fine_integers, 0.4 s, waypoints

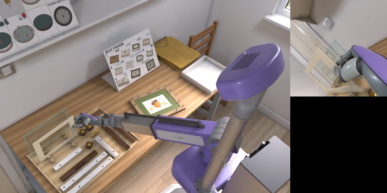R 666 454 132, -20 98 2, 97 19 18, 0, tips 17 42 121, 23 54 121, 5 52 122, -12 50 118, -27 50 106. Base. Camera -267 744 1390, 52 -44 -73, -59 -80 6
66585,45366,13180,-9464,-13958,-12025,0,1671,4238,12118,2251,5404,12086,460,5211,12175,-1180,5018,11821,-2679,5023,10592,0,0,0

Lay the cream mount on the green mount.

67589,40295,17417,-9205,-13728,-12114,0,2033,7514,10058,1931,3379,11176,499,4348,11723,-1152,4911,11734,-2680,5006,10586,13,13,1
